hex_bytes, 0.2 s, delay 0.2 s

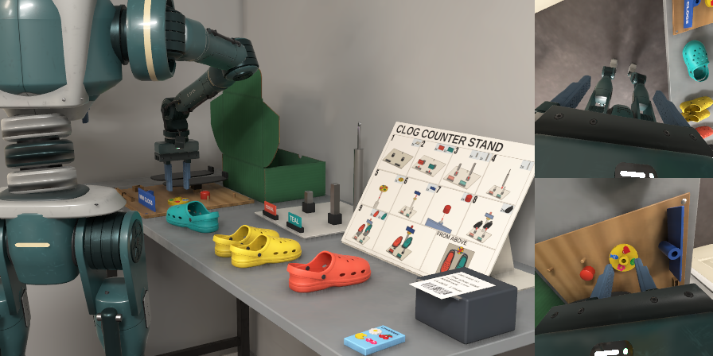R -246 435 1959, 0 100 0, -90 0 -44, 37. L -484 217 1709, 0 100 0, 100 0 -1, 110. Base. Camera 1294, 0 21 98, 100 1 0

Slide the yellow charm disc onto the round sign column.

7FE7FF879800800800A95800800800800800800000800800800
